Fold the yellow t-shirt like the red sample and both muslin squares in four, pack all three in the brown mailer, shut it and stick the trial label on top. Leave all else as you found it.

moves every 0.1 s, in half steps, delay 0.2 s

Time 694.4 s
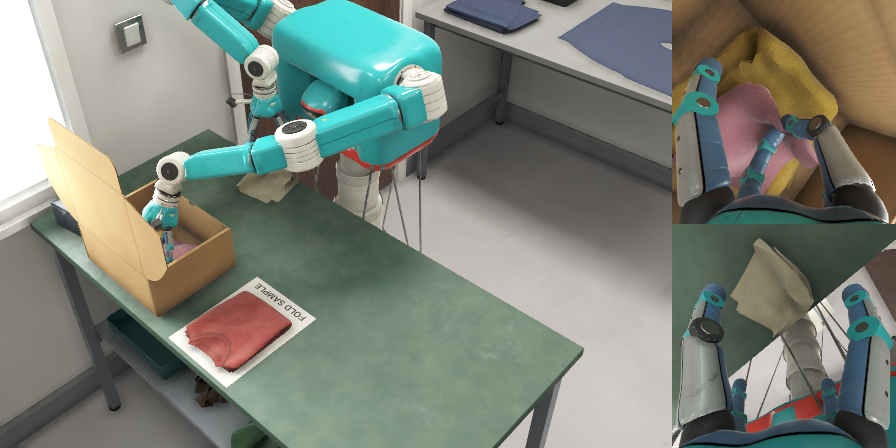C541 R449780666500600499569500572126t500427623i573500623m500573623r427500623e398684696 L381800578461587469440450437000t500504622i576500622m500492620r425500622e473738593

L490510490493500507500
L494506492495500506500
L498502497
hold
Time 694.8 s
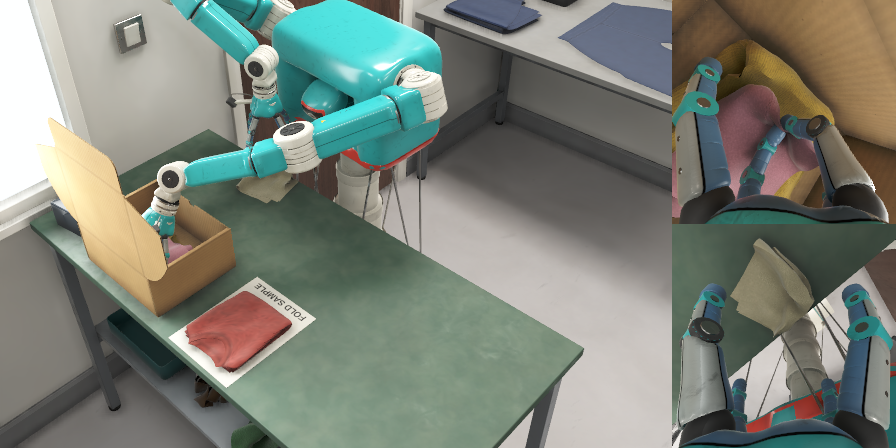C541 R449780666500600499569500572126t500427623i573500623m500573623r427500623e398684696 L378803575456582464443444440000t500504622i576500622m500493620r425500622e472742597

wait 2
Lt500475478i502500499m500531471r498500499
Lt500492491i509500495m500514489r490500495
Lt500514500i514500492m500490501r483500490
Lt500522501i516500490m500480503r485500490
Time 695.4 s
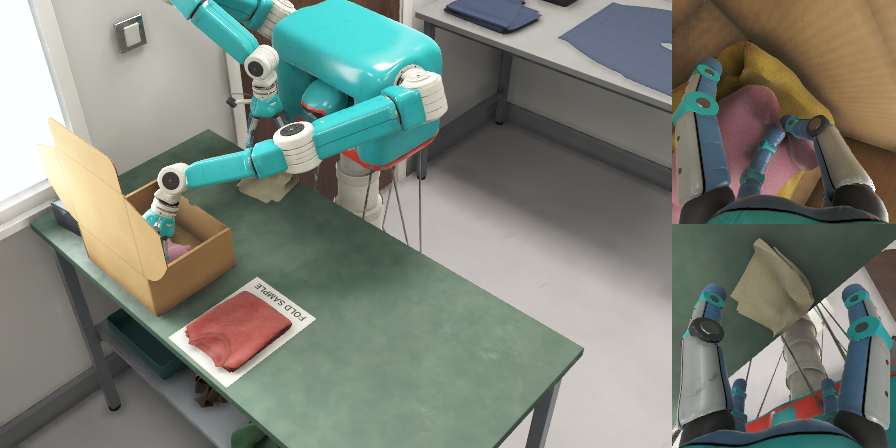C541 R449780666500600499569500572126t500427623i573500623m500573623r427500623e398684696 L378803575455582464444443440000t500504622i576500621m500493620r424500622e472742598

Lt500523502i514500490m500476505r487500490
L501494502t500514502m500483504
Lt500504500m500493501
L503494500499500498500t500499500m500499500
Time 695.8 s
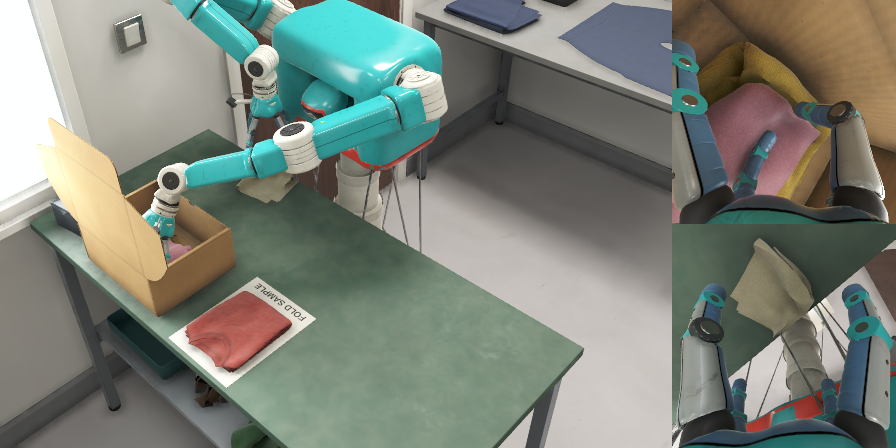C541 R449780666500600499569500572126t500427623i573500623m500573623r427500623e398684696 L378803575455582464444443440036t500526623i593500611m500476622r407500611e472742598

L503492500
L502488503
L503486505
L505482504502500499500
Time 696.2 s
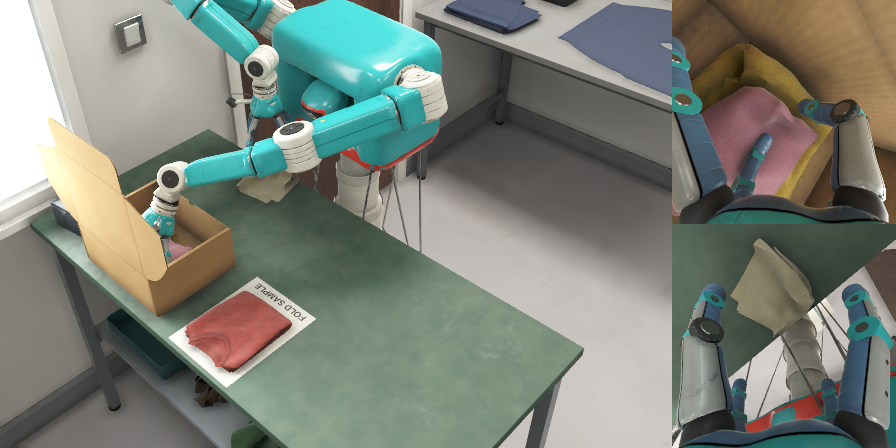C541 R449780666500600499569500572126t500427623i573500623m500573623r427500623e398684696 L378802575456582463443443441040t500527623i596500608m500473623r404500608e472742598

L505480504
L506478505502500499500
L508474504503500498500
L510470508505500497500
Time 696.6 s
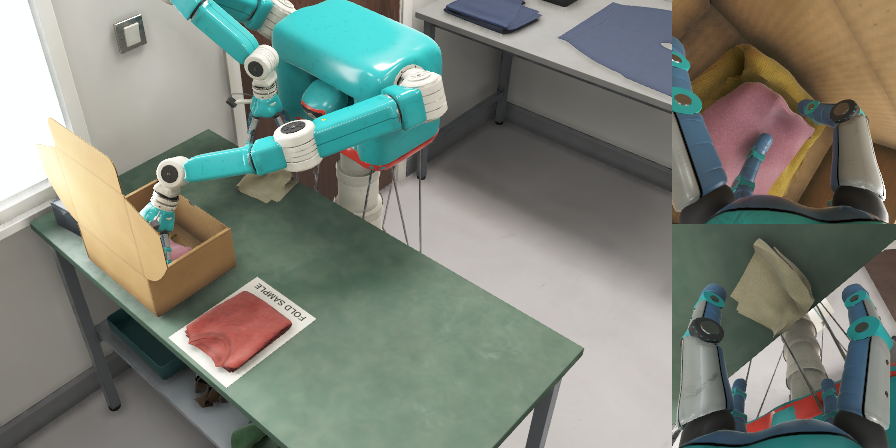C541 R449780666500600499569500572126t500427623i573500623m500573623r427500623e398684696 L379799576456583464443444440040t500527623i596500608m500473623r404500608e473739595

L513464508505500494500
L517460510505500494500
L519456509507500495500
L521458509508500494500
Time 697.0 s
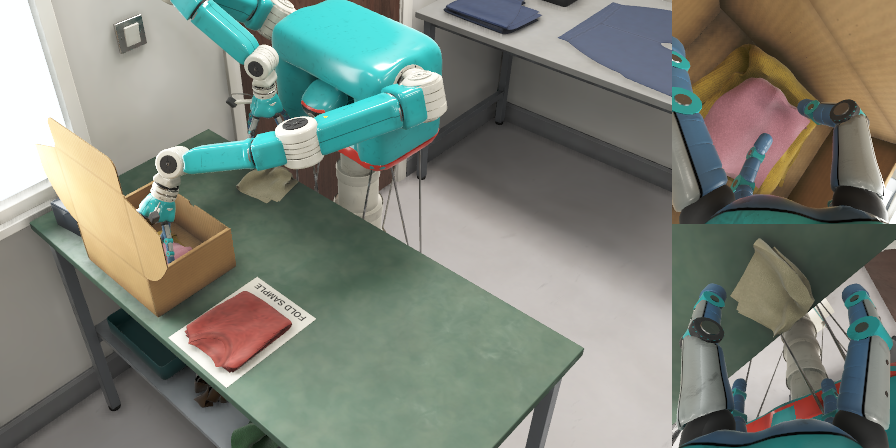C541 R449780666500600499569500572126t500427623i573500623m500573623r427500623e398684696 L381793577459585467441448438040t500527623i596500608m500473623r404500608e474735592

L522460511509500491500
L524460513508500490500
L526460513509500491500
L529460514510500490500
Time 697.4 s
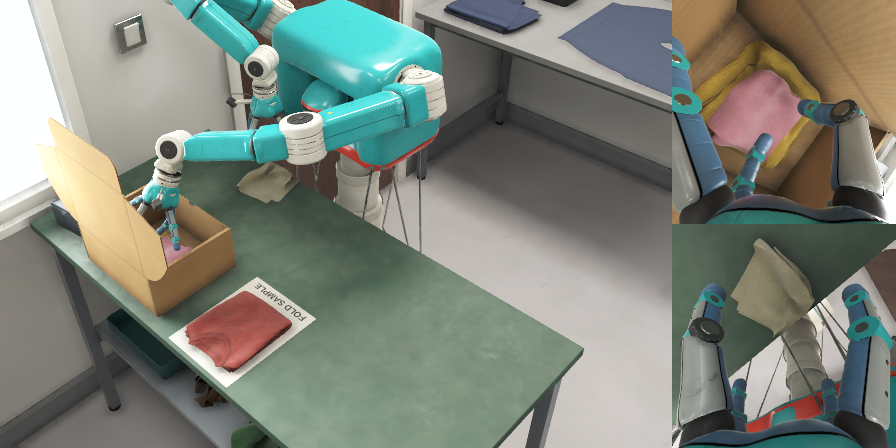C541 R449780666500600499569500572126t500427623i573500623m500573623r427500623e398684696 L386785579464589472438455436040t500527623i596500608m500473623r404500608e476729586

L531462513510500490500
L529464514509500491500
L519476509
L508490504
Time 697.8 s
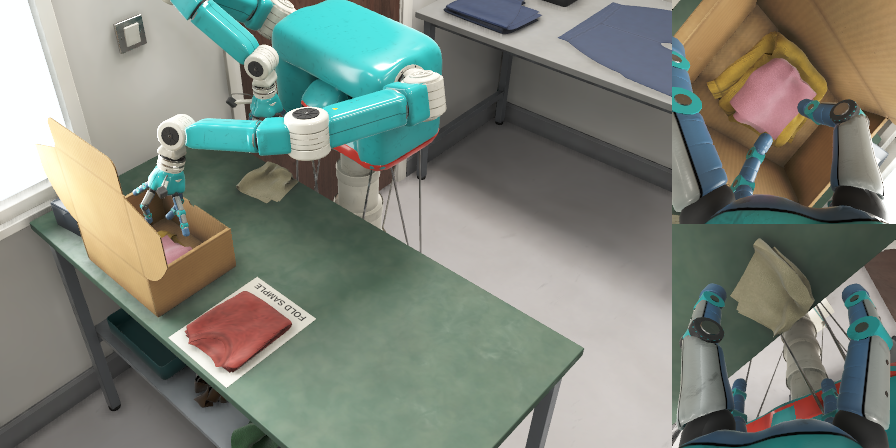C541 R449780666500600499569500572126t500427623i573500623m500573623r427500623e398684696 L392776582470593479436464433040t500527623i596500608m500473623r404500608e479723582

hold
hold
L502496503503496500500t500505500m500495500
L502496506504490502500t500513500m500487500
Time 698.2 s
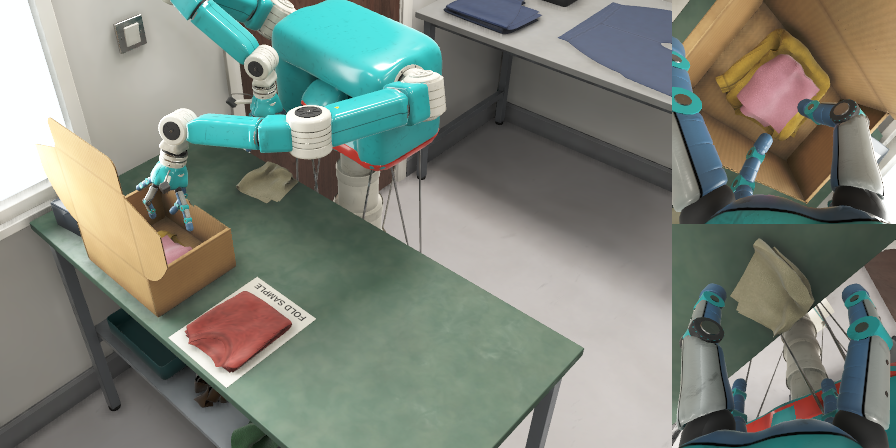C541 R449780666500600499569500572126t500427623i573500623m500573623r427500623e398684696 L394775583471594480435465432040t500527623i596500608m500473623r404500608e480721581

L503498508504486502500t500521500m500479500
L502498510504484502500t500520500m500479500
L504496512505482504500
L504494512505482504500
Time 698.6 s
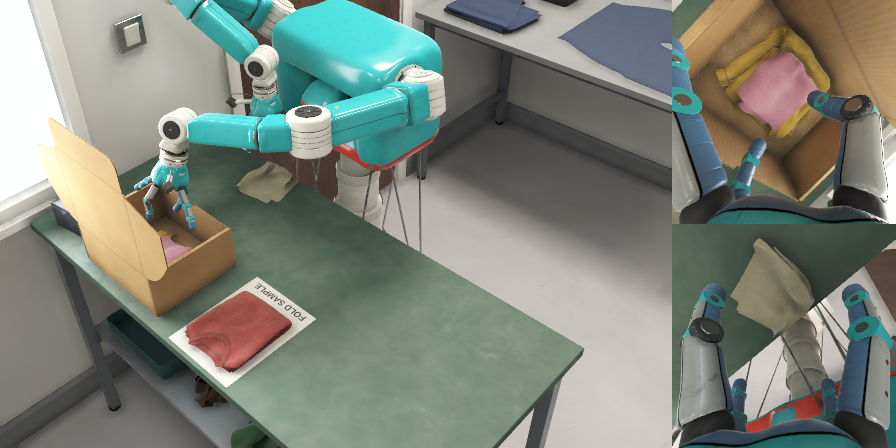C541 R449780666500600499569500572126t500427623i573500623m500573623r427500623e398684696 L394775584472594480441467426069t500542623i596500608m500460623r404500608e480721581

L504494512506480505500
L503496515508478504500t500501500
L504496517508474504500
L505496518508474504500
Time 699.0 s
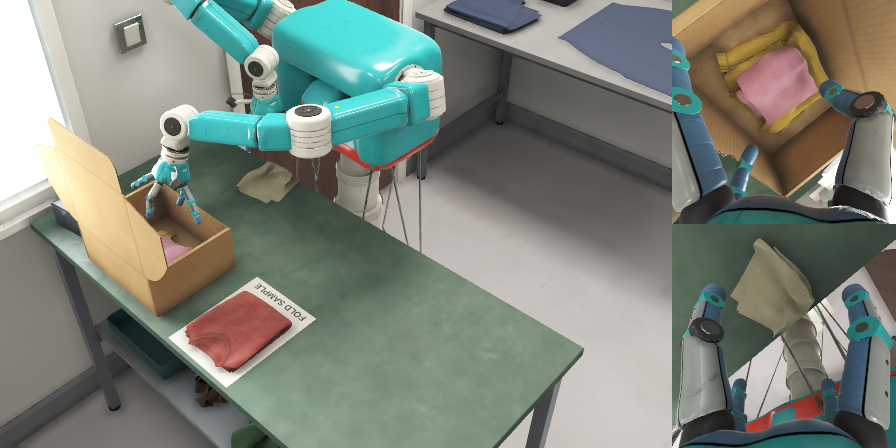C541 R449780666500600499569500572126t500427623i573500623m500573623r427500623e398684696 L394774587472594480454468417089t500551623i596500608m500449623r404500608e480721581

L506494515509474506500
L504494517509472506500
L505496518509470506500
L505496521509470506500
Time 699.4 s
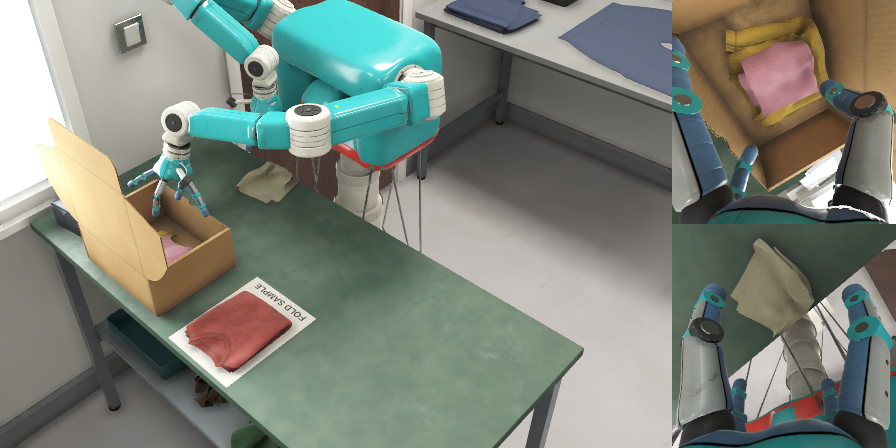C541 R449780666500600499569500572126t500427623i573500623m500573623r427500623e398684696 L395774590472594481473473408089t500551623i596500608m500449623r404500608e480721582

L505494518509468506500
L505494518511468505500
L505494518511468505500
L505496518509470506500
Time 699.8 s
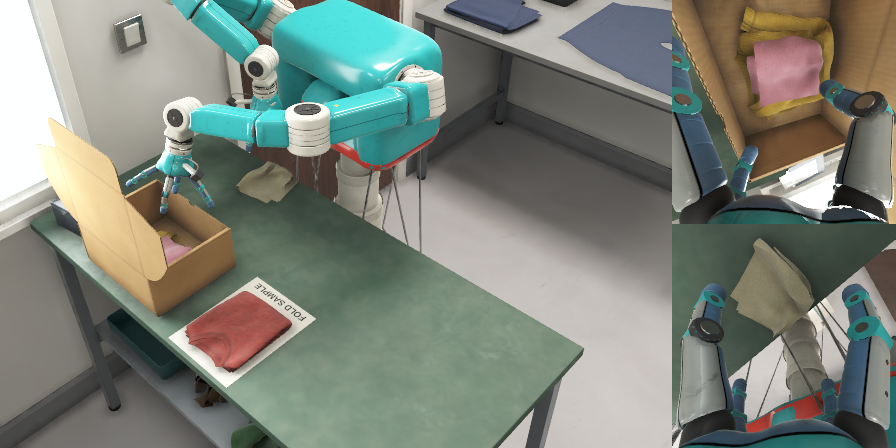C541 R449780666500600499569500572126t500427623i573500623m500573623r427500623e398684696 L396774594473594481497479402089t500552623i596500608m500449623r404500608e479721582

L505496518509470506500
L505494518509470506500
L504494519509470506500
L505496518509470506500
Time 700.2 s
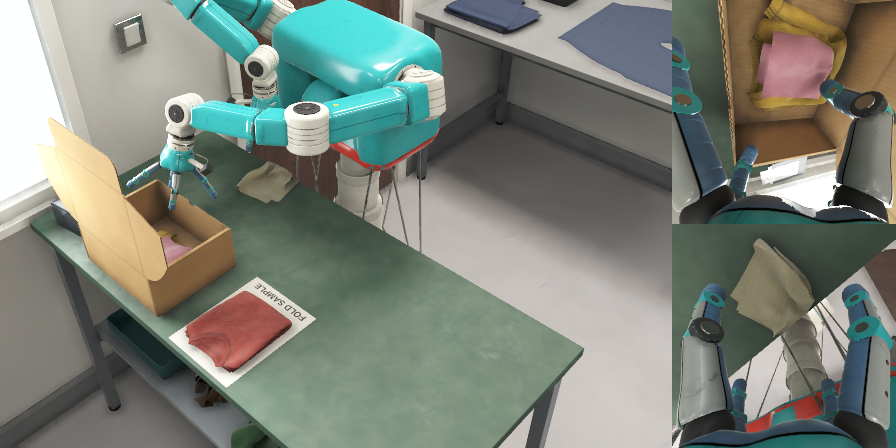C541 R449780666500600499569500572126t500427623i573500623m500573623r427500623e398684696 L397773598474595481521487403089t500552623i596500608m500449623r404500608e479721583

L505496518509472506500
L504496517509474506500
L503496515508476504500
L505496514508476504500
